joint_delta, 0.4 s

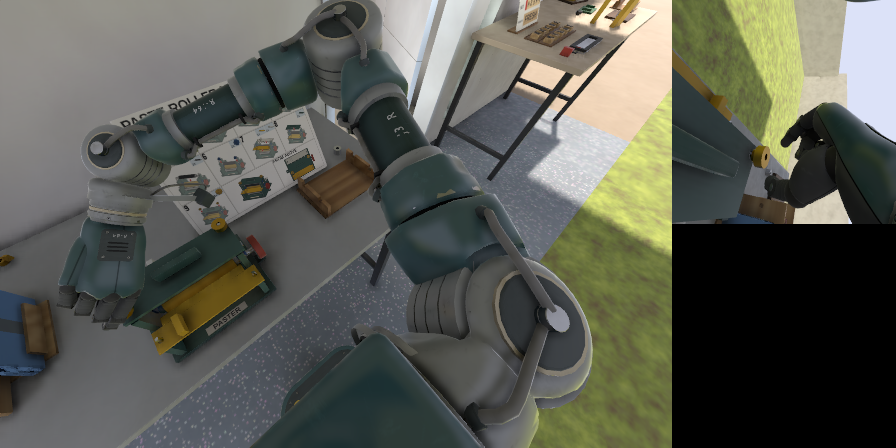R joints 103 23 -108 100 -20 51 41, 393 157 182, 10 70 -71, -98 20 6, 25, tips 15 19 124, 15 74 125, 6 44 74, -10 39 65, -21 39 60. Torso joints 637. Base. Head -39 57. Camera 106 -46 547, 42 -35 -84, -63 -77 0

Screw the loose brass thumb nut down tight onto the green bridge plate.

R509501506500505507508500t500500500i500500500m500500501r500501501l501500500 B500500500
